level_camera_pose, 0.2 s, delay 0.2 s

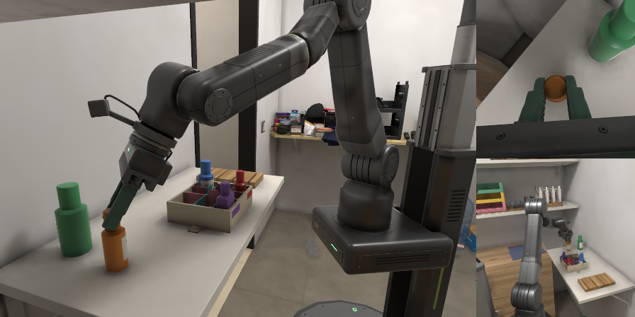R -196 195 395, -47 86 -21, -41 0 91, 22. Camera 284, 0 25 97, 100 0 0
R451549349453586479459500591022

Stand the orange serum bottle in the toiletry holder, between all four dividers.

R454538352453586479459500591000
